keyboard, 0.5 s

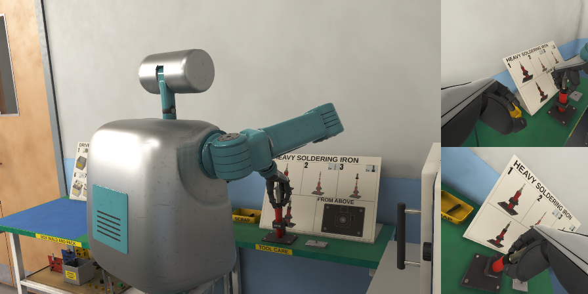R 173 452 1418, 0 100 0, 76 0 65, 21, tips 15 28 124, 21 64 126, 4 63 125. L -11 384 1523, 39 86 -31, -72 8 -69, 27, tips 15 -26 125, 21 -68 125, 4 -68 125. Base. Camera 586, -1 17 99, 100 7 0

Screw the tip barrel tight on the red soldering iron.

R> d1 e55 x16 thumb 2 6 -2 index -1 -4 -2 middle 0 -2 -1
